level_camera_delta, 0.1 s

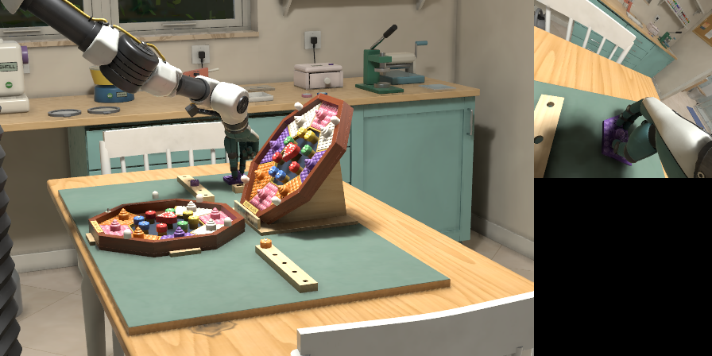R -86 508 2182, 0 100 0, 19 0 98, 24, tips 15 27 124, 24 66 125, 6 67 125, -10 40 66, -21 39 60. Base. Camera 1331, 0 24 97, 100 2 0

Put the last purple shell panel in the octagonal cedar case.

R500503500499499500492t500504500i500495500m500495500r500499500l500500499
